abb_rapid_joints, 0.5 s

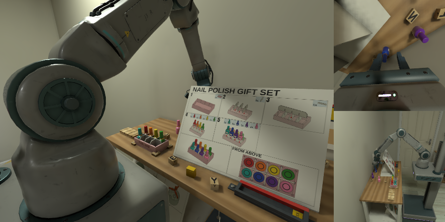R joints -4 46 9 91 -31 39 67, 655 56 100, 17 -19 -97, 56 83 -6, 42. Torso joints 604. Base. Camera 19 -290 341, 67 69 -27, 71 -70 -6
MoveAbsJ [-3.7,45.8,9.2,91.3,-31.2,39.2,67.2], vmax, fine, tool0;
g_MoveTo 42.3;
Set_torso [604.4];
Set_base [0.0,0.0,0.0];

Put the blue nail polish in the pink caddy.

MoveAbsJ [-2.6,46.0,9.2,91.6,-31.3,38.0,66.3], vmax, fine, tool0;
